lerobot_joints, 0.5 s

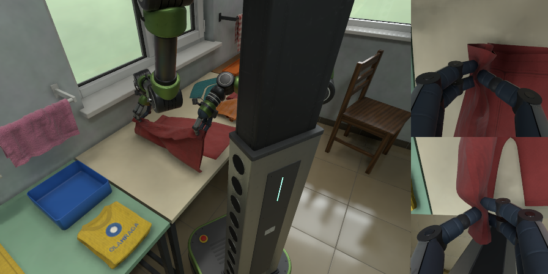R joints -46 -21 113 55 -66 93, 230 96 342, 5 38 -93, 46 -83 -31, 0, tips 0 -5 141, 12 10 145, -12 10 145. L joints 0 14 71 9 -67 109, 580 270 264, 2 47 -88, 44 -80 -42, 0, tips 0 5 141, 12 -10 145, -12 -10 145. Torso joints 789. Base. Camera -538 422 979, 71 -33 -62, -44 -90 -3
{"right_j1.pos": -45.8, "right_j2.pos": -21.3, "right_j3.pos": 113.0, "right_j4.pos": 55.5, "right_j5.pos": -66.5, "right_j6.pos": 92.6, "right_grip.pos": 0, "right_thumb_x.pos": 0.0, "right_thumb_y.pos": -5.1, "right_thumb_z.pos": 140.8, "right_index_x.pos": 11.5, "right_index_y.pos": 9.7, "right_index_z.pos": 144.9, "right_middle_x.pos": -11.5, "right_middle_y.pos": 10.2, "right_middle_z.pos": 145.1, "left_j1.pos": 0.0, "left_j2.pos": 13.9, "left_j3.pos": 70.5, "left_j4.pos": 9.4, "left_j5.pos": -67.3, "left_j6.pos": 109.0, "left_grip.pos": 0, "left_thumb_x.pos": 0.0, "left_thumb_y.pos": 5.4, "left_thumb_z.pos": 141.0, "left_index_x.pos": 11.5, "left_index_y.pos": -10.4, "left_index_z.pos": 145.2, "left_middle_x.pos": -11.5, "left_middle_y.pos": -9.6, "left_middle_z.pos": 144.9, "t1.pos": 788.7, "forward.pos": 0.0, "left.pos": 0.0, "turn_left.pos": 0.0}

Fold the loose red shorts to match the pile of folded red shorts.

{"right_j1.pos": -26.4, "right_j2.pos": -22.6, "right_j3.pos": 111.0, "right_j4.pos": 66.6, "right_j5.pos": -81.5, "right_j6.pos": 79.2, "right_grip.pos": 0, "right_thumb_x.pos": 0.0, "right_thumb_y.pos": 10.8, "right_thumb_z.pos": 132.3, "right_index_x.pos": 11.5, "right_index_y.pos": -6.1, "right_index_z.pos": 137.6, "right_middle_x.pos": -11.5, "right_middle_y.pos": -6.4, "right_middle_z.pos": 137.7, "left_j1.pos": -5.4, "left_j2.pos": 19.2, "left_j3.pos": 62.5, "left_j4.pos": 3.0, "left_j5.pos": -67.2, "left_j6.pos": 115.4, "left_grip.pos": 0, "left_thumb_x.pos": 0.0, "left_thumb_y.pos": -10.5, "left_thumb_z.pos": 132.0, "left_index_x.pos": 11.5, "left_index_y.pos": 7.1, "left_index_z.pos": 137.0, "left_middle_x.pos": -11.5, "left_middle_y.pos": 6.4, "left_middle_z.pos": 137.4, "t1.pos": 788.8, "forward.pos": 0.0, "left.pos": 0.1, "turn_left.pos": 0.0}
